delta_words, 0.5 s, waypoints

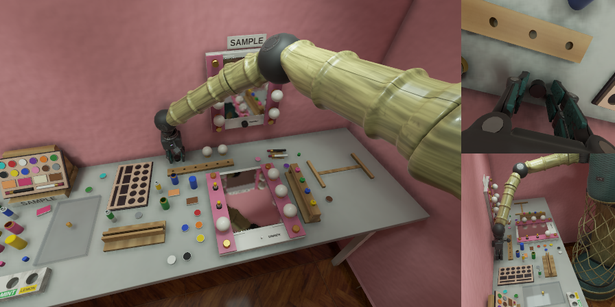R -256 720 683, -3 99 12, -98 0 -19, 44. Camera 1541, 0 72 70, 100 0 0

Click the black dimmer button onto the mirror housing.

R right 0 tipaway 0 close 44
